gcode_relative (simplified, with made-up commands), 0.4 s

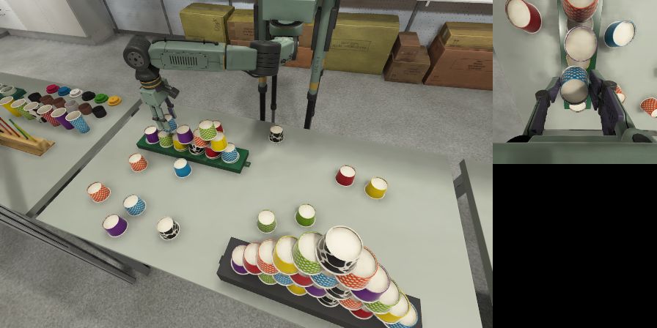R 723 -306 964, -1 1 -100, 100 0 -1, 50. Base. Camera 1234 217 1517, -57 -26 -78, -33 94 -7

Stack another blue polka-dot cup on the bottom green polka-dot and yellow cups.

G91 G1 X5.7 Y-0.9 Z-14.5 A0.0 B0.0 C0.0 S50.0
